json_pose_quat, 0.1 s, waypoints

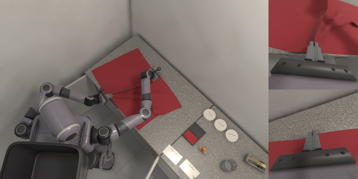R 604 -591 932, 46 -51 -73, -77 -63 -4, 3. L 386 -232 958, 47 -57 -68, -77 -64 1, 3. Camera -214 -472 2509, 39 4 -92, 6 -100 -1
{"right": {"position": [0.604, -0.591, 0.932], "rotation": [0.140, 0.837, -0.405, 0.342], "gripper": 0.003}, "left": {"position": [0.386, -0.232, 0.958], "rotation": [0.173, 0.830, -0.386, 0.364], "gripper": 0.003}}

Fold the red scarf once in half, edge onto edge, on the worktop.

{"right": {"position": [0.577, -0.598, 0.977], "rotation": [0.137, 0.841, -0.397, 0.341]}, "left": {"position": [0.375, -0.230, 0.993], "rotation": [0.187, 0.818, -0.406, 0.363], "gripper": 0.000}}
